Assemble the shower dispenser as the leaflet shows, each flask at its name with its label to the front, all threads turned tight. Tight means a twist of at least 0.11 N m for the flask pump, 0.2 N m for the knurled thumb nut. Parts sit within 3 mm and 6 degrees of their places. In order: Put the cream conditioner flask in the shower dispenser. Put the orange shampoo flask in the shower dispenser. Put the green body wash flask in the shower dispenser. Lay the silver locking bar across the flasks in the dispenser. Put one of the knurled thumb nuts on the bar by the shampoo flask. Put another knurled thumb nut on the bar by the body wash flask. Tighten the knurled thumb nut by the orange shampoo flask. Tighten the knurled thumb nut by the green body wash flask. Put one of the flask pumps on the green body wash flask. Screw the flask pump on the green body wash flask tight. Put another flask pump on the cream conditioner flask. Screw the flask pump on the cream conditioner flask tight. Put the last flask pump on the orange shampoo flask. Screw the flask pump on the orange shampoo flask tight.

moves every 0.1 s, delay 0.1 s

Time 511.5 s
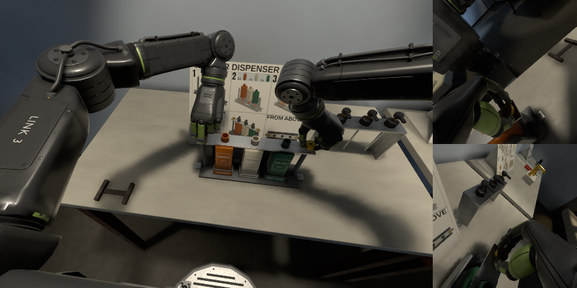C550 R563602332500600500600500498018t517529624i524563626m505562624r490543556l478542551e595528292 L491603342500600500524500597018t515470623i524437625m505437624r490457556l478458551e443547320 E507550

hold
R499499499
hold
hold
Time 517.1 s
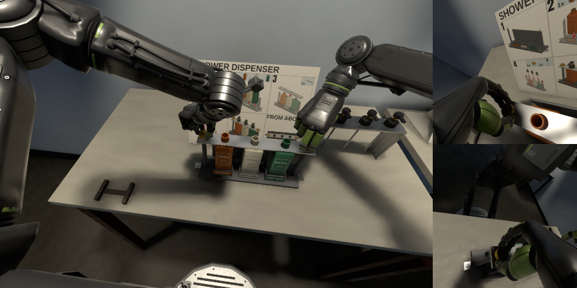C550 R563601333501600500427501432019t515530624i524564625m506563624r490541562l479539556e606543288 L491602342499600500552500414019t516470624i523436625m506436625r490460560l479460555e436523313 E507550

R499500499501555500500t503518495m499493498r500500497l500500498 L499499499499555499500t501478492l500500498
R499499498501555500500t503520493i498490497m499492497l500500498e529494460 L498499499500554500500r500499498l500499498e450509485
R499499498501553501500t503523492i498489497m500491497r500501497l500500498 L499499499500553500500r500499498
R499499499501545501500l500501498e515490470 L499499499500546499500e469503485
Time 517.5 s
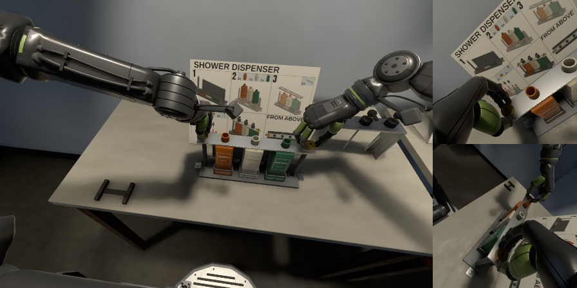C550 R563601333501600499400501508018t514530624i523563625m505563624r490540559l479540553e621541272 L491602342499600500472499404018t516469624i524436625m505436625r490459558l479460552e415524307 E507550

R499499499500537500500 L499500499500538499500
R499500499500534500500t504522492r499501499 L499500499500534500500r499499499l500499499
R499500499501532499500 L499499500500532500500
R499499499501530499500t504521493r500501499l500501499e497479493 L500499500500530499500t500482494i498509497m501509496r499499499l500499499e490518501
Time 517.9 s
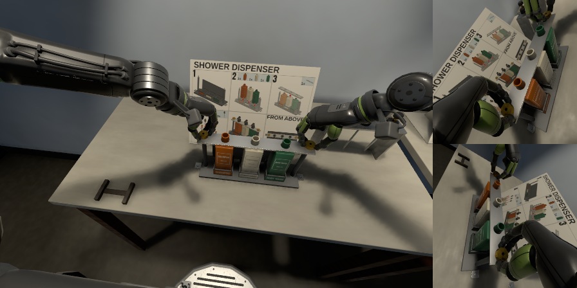C550 R563601333499600499421500561018t514530624i524563625m506563625r490542557l479541552e626536261 L491602342499600500424499435018t516469624i524436625m505436625r490458556l478459551e405525302 E507550

R498499499500529499500e496483497 L500499500500529499500t500479493i498510497m501510496
R498500498500530499500e498495500 L499499500500530500500
R498500498500531499500t505521493i499491497r500501499e500506504 L500499499500532501500t501478492
R498499499500533499500t506520493e501513509 L500499499500535500500
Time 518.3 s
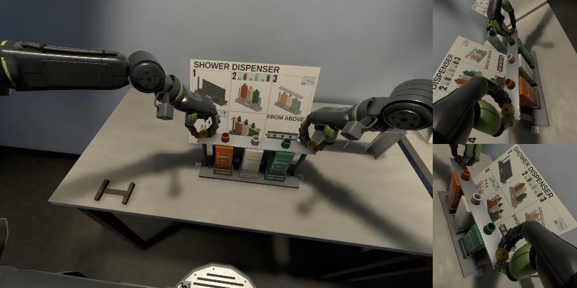C550 R563601333499600500455500589018t513530624i524563625m506563625r490542556l478542551e625531259 L491602342499600500403499474018t516470624i524436625m507436625r489457556l478458551e402534303 E507550

R498499499500535499500e498514515 L500499499500536499500
R498499499500542499500e492515525 L500499499500542500500
R497499499500550499500 L500499499500550501500
R497499500500554499500 L500499499500555500500
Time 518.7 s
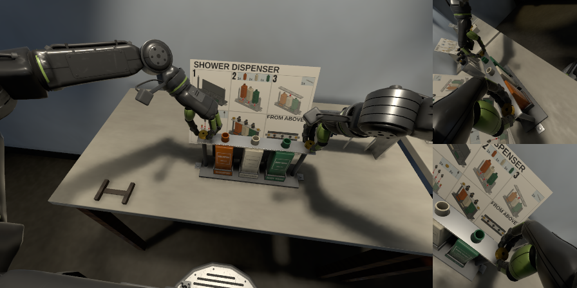C550 R563601333499600499513501599018t514530624i524563625m506564625r490543556l478542551e624537264 L491602342500600500405499533018t516470624i524436625m507437625r489457556l478458551e406544309 E507550

R497499500500555499500 L500499499500556500500e549510521
R497498500500555499500e458489545 L500499499500556501500
R497498501500554498500 L500499499500555501500t499479493m499509497
R497498501500543498500e468498529 L500498499500543501500
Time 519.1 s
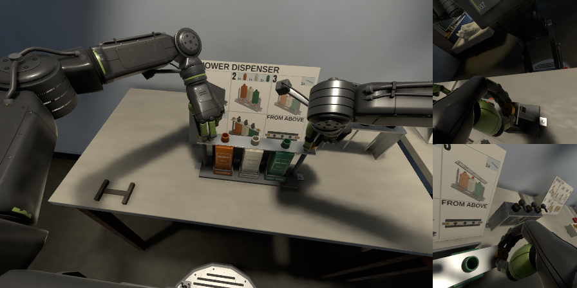C550 R563602333498600500582501558018t514530624i524563625m506563625r490543556l478542551e611534282 L491602342501600500460500592018t517469624i524436625m507437625r489457556l478458551e426549317 E507550

R497498500500528499500t506520493i498490497m499490495e477495517 L500498499500529501500
R497498500500520499500e481491511 L500499499500521502500
R497498501500518499500 L500499499501519502500t498480493m500509496e518497501
R498498501500518499500t504520493i498488496m500489496e484495509 L500498499501519501500e517492501
